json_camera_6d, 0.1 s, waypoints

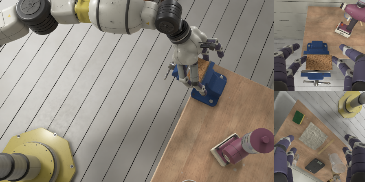R -112 828 775, 0 28 96, -28 -92 27, 202, tips 29 -117 235, 29 116 235, -29 116 235, -29 -116 235. L 289 -83 1138, 54 49 68, -45 85 -26, 162, tips 29 94 234, 29 -94 235, -29 -65 236, -29 65 236. Camera 1251, 0 -29 -96
{"right": {"position": [-0.112, 0.828, 0.775], "rotation": [-0.960, 0.267, -0.082, -0.280, -0.921, 0.273], "gripper": 0.202, "thumb": [0.029, -0.117, 0.235], "index": [0.029, 0.116, 0.235], "middle": [-0.029, 0.116, 0.235], "ring": [-0.029, -0.116, 0.235]}, "left": {"position": [0.289, -0.083, 1.138], "rotation": [0.712, 0.162, -0.684, -0.447, 0.855, -0.263], "gripper": 0.162, "thumb": [0.029, 0.094, 0.234], "index": [0.029, -0.094, 0.235], "middle": [-0.029, -0.065, 0.236], "ring": [-0.029, 0.065, 0.236]}}

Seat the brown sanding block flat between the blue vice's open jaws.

{"right": {"position": [-0.112, 0.828, 0.775], "rotation": [-0.960, 0.267, -0.083, -0.280, -0.920, 0.273], "gripper": 0.202, "thumb": [0.029, -0.117, 0.235], "index": [0.029, 0.116, 0.235], "middle": [-0.029, 0.116, 0.235], "ring": [-0.029, -0.116, 0.235]}, "left": {"position": [0.291, -0.096, 1.143], "rotation": [0.715, 0.158, -0.681, -0.436, 0.863, -0.257], "gripper": 0.162, "thumb": [0.029, 0.094, 0.234], "index": [0.029, -0.094, 0.234], "middle": [-0.029, -0.050, 0.235], "ring": [-0.029, 0.050, 0.235]}}
